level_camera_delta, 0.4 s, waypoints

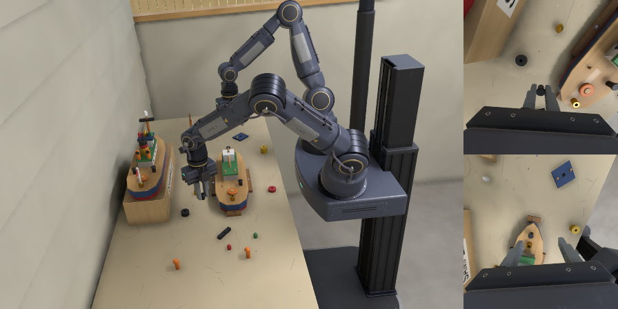R -59 758 1522, 0 100 -1, 94 0 35, 71. L -169 827 1142, -1 100 0, 84 1 54, 16. Base. Camera 914, -4 51 86, 100 8 0

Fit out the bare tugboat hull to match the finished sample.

R513534597500474500500 L550497579500500500484 B500500500
